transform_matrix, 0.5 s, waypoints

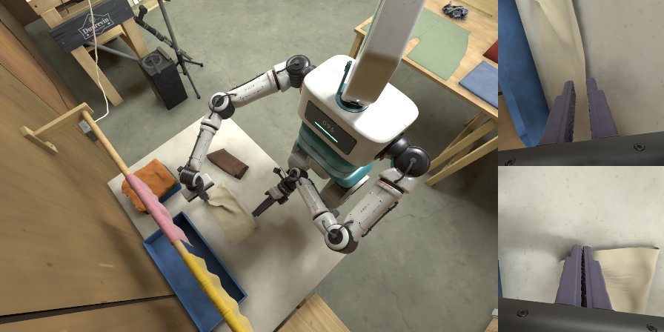R 575 -223 26, -4 1 -100, -100 4 4, 2. L 438 -14 38, 79 -8 -61, -61 7 -79, 16. Base. Camera 611 214 1152, -24 -35 -91, -78 62 -4
right matrix: -0.037 -0.999 -0.036 0.575 -0.999 0.037 0.006 -0.223 -0.005 0.036 -0.999 0.026; gripper: 0.002
left matrix: -0.105 -0.609 0.786 0.438 -0.994 0.068 -0.080 -0.014 -0.005 -0.790 -0.613 0.038; gripper: 0.016
base: 0.000 0.000 0.000

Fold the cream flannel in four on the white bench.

right matrix: -0.069 -0.997 -0.036 0.576 -0.998 0.069 0.007 -0.237 -0.005 0.036 -0.999 0.029; gripper: 0.000
left matrix: -0.105 -0.609 0.787 0.438 -0.994 0.069 -0.079 -0.014 -0.006 -0.791 -0.612 0.038
